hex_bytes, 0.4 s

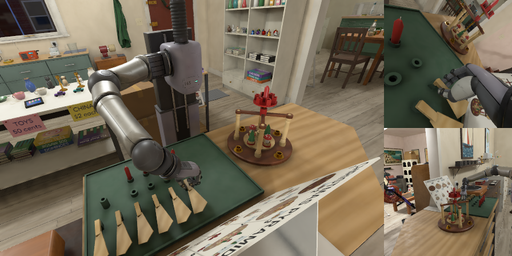R -41 441 370, -2 100 4, 89 0 45, 9, tips 13 27 104, 20 48 105, 5 48 105, -9 34 54. Base. Camera 485, -4 54 84, 100 7 0

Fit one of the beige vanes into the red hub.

8038A162D800800800FFF8008008008008008008008008008008017EC800800800
